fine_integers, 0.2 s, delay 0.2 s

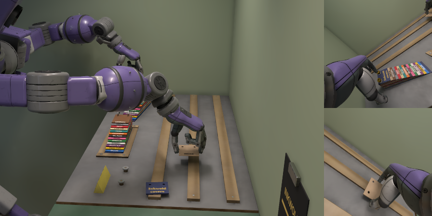R 707 -64 48, 1 0 -100, 100 4 1, 36, tips 15 10 125, 15 79 126, 6 44 72, -10 40 64. L 459 423 123, 0 0 -100, -100 -1 0, 48, tips 15 -3 124, 15 -90 126, 6 -44 74, -10 -40 66. Base. Camera 706 -1086 558, -7 93 -35, 100 8 0
70665,-6368,4765,21723,22551,156,3593,1517,1027,12453,1516,7869,12559,649,4370,7206,-1027,4015,6378,45870,42350,12319,-22278,22114,17,4835,1453,-348,12431,1493,-8987,12556,610,-4380,7442,-1017,-4000,6576,0,0,0

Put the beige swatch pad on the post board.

64769,-1041,10191,21813,22451,173,2093,1512,2483,12359,1622,6471,12361,650,4369,6819,-1027,4056,5943,45835,42373,12308,-22278,22110,14,4848,1461,-417,12431,1499,-8985,12551,612,-4386,7379,-1015,-4008,6548,1,0,0
